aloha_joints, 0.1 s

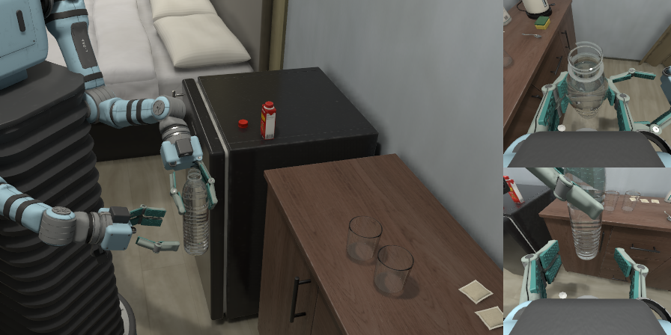R joints 15 -5 73 59 -57 -77, 499 -5 953, 52 76 -39, 83 -56 0, 92. L joints 18 -9 92 25 -65 -39, 542 52 1012, 66 -49 -57, -60 -80 0, 57. Torso joints 487. Camera 1050 -658 1717, -38 72 -57, 87 49 4
[0.314, -0.149, 1.607, 0.430, -1.139, -0.679, 0.47, 0.259, -0.081, 1.271, 1.037, -0.988, -1.349, 0.76, 0.487]

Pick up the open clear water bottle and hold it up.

[0.320, -0.152, 1.610, 0.417, -1.151, -0.675, 0.45, 0.272, -0.097, 1.230, 1.035, -0.970, -1.372, 0.73, 0.487]
